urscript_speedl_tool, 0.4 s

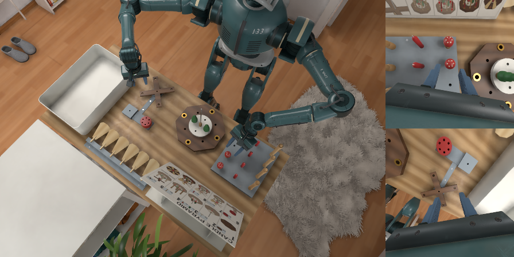R -253 1069 634, 1 100 0, -99 1 -15, 46. L 178 1168 339, -39 87 -31, -63 0 78, 44. Base. Camera 2078, 0 94 35, 100 1 0

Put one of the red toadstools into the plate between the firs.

speedl(in_tool([0.000, 0.000, 0.000, 0.00, 0.00, 0.00]), a=5) # right
rq_move(149) # right
speedl(in_tool([0.000, 0.002, 0.086, 0.00, 0.00, 0.00]), a=5) # left
rq_move(152) # left
set_base([0.000, 0.000, 0.000])
